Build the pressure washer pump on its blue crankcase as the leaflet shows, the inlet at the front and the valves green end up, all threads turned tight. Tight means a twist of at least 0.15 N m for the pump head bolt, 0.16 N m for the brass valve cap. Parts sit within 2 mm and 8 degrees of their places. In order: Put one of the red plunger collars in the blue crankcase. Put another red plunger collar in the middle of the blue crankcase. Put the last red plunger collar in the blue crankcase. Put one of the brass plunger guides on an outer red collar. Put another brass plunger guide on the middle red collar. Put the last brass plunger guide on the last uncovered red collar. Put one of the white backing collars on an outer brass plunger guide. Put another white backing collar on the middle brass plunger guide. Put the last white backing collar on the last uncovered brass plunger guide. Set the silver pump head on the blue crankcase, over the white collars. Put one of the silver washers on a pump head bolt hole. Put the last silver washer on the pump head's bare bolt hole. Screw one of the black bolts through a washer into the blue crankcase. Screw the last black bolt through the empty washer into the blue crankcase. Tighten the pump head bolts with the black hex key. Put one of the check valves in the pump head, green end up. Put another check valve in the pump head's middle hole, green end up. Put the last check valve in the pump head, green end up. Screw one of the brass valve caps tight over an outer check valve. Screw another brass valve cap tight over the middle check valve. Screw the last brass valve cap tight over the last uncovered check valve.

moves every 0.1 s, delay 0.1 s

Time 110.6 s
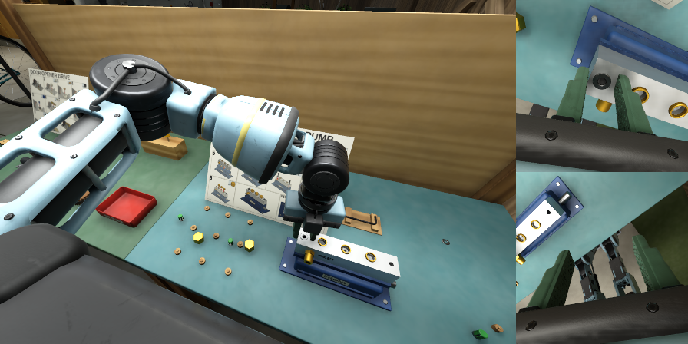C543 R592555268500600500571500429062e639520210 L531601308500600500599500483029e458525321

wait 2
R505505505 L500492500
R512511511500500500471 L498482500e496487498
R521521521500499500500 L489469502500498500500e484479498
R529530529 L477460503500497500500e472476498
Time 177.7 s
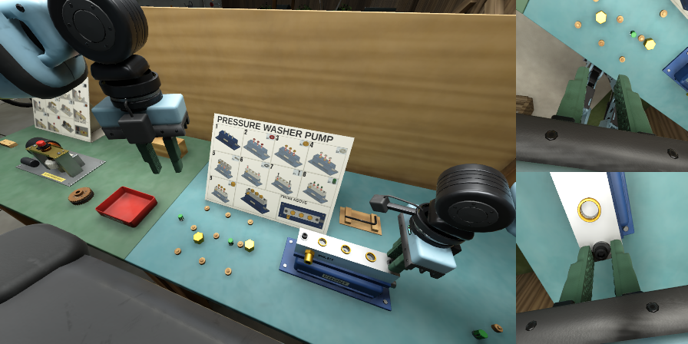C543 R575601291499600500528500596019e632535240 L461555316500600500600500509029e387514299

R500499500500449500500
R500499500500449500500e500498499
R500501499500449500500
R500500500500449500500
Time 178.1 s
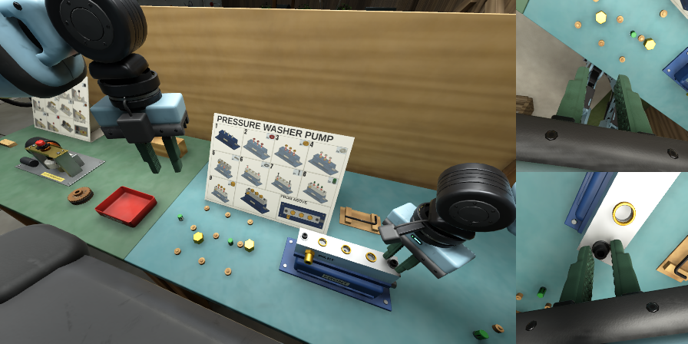C543 R575601291500600500452500588019e632535240 L461555316500600500600500509029e387514299

R500501500500449500500e500500500
R500500500500449500500
R500500500500453500500
R500500500500471500500
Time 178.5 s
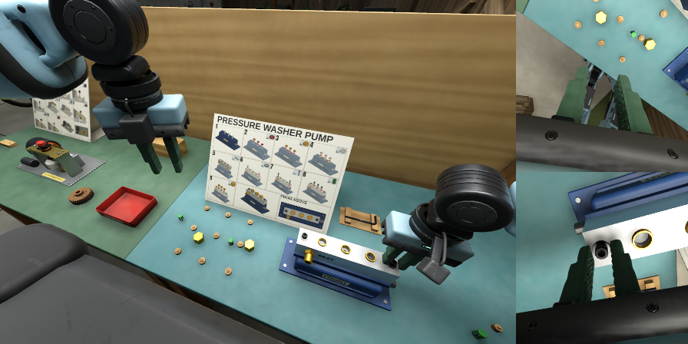C543 R575602291500600500404500529019e632535240 L461555316500600500600500509029e387514299

R500500500500490500500
hold
R500500500500500500481
hold
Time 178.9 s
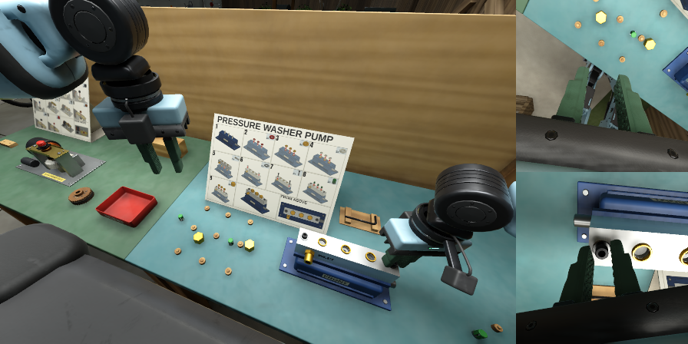C543 R575602291500600500400500503019e632536240 L461555316500600500600500509029e387514299

hold
hold
hold
hold
R500500500500522500500e500497500
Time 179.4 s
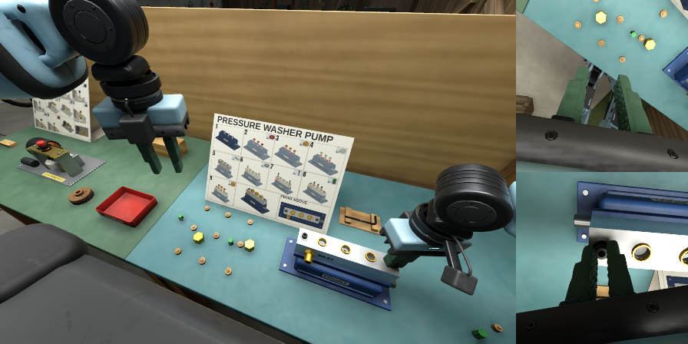C543 R575602291500600500400500503012e632536240 L461555316500600500600500509029e387514299

R500500500500544500500
R500500500500550500500
R500500500500550500500e500499500
R500500500500551500500
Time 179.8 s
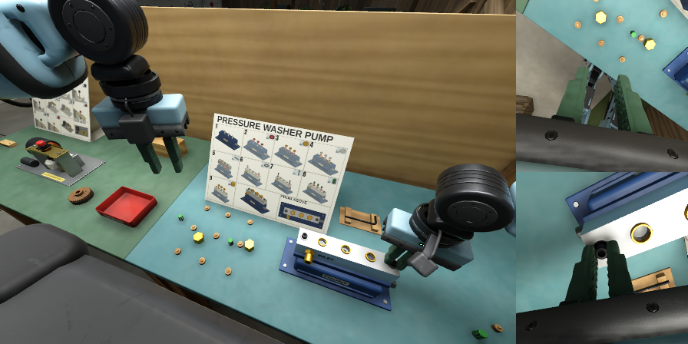C543 R575601291500600500420500560012e632535240 L461555316500600500600500509029e387514299

R500500500500551500500
R500500500500551500500e500498500
R499500500500552500500
R499500501500551500500
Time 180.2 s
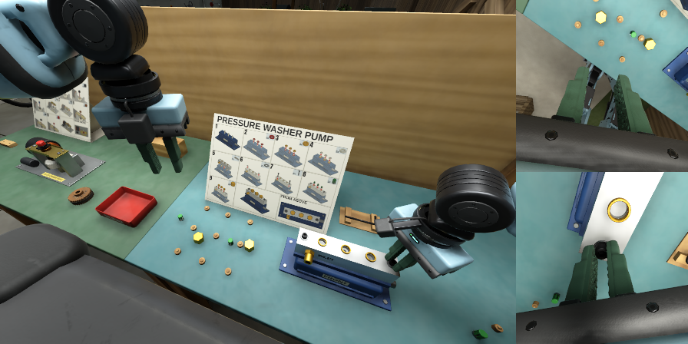C543 R575601291500600500486500599012e632535240 L461555316500600500600500509029e387514299

R499500501500551500500e500499500
R499500501501551500500
R499500501501551500500
R500500501500551501500e500499500
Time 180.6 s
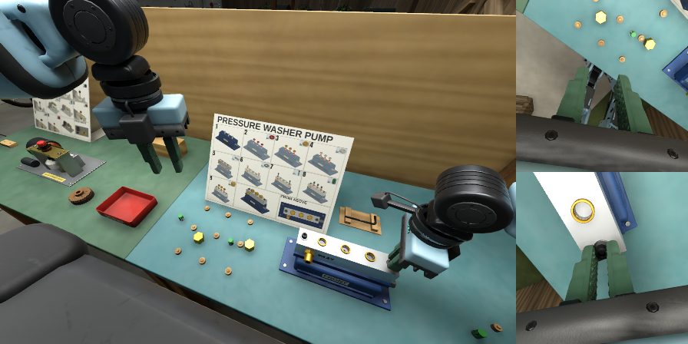C543 R575602291500600500552500586012e632535240 L461555316500600501600500509029e387514299

R500500502500551501500
R500500502501551500500
R500500502501551500500
R500500502501551500500e500498500
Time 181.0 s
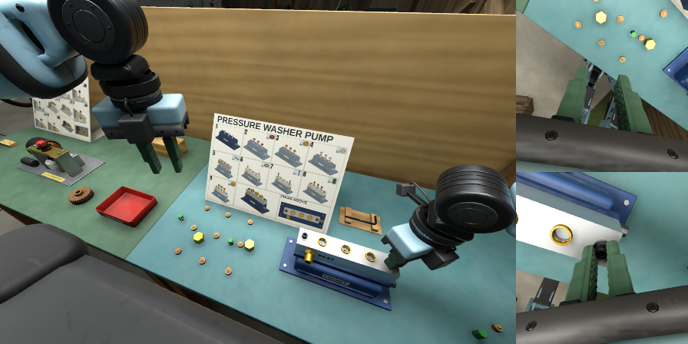C543 R575602291500600500597500524012e632535240 L461555316500600501600500509029e387514299

R500500502500551500500
R501500502500551500500
R501500502501552500500e500498500
R501500502501552500500
